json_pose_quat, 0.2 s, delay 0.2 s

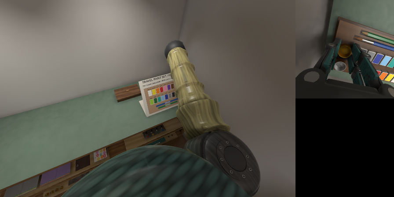R 766 -843 43, 0 1 -100, 17 99 1, 29. Base. Head -33 48. Camera 116 -45 725, 56 -37 -74, -55 -83 0
{"arm": {"position": [0.766, -0.843, 0.043], "rotation": [0.001, -0.083, -0.997, -0.003], "gripper": 0.029}, "base": [0.000, 0.000, 0.000], "head": [-0.584, 0.832]}

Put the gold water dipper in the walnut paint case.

{"arm": {"position": [0.765, -0.843, 0.042], "rotation": [0.002, -0.083, -0.997, 0.000], "gripper": 0.044}}
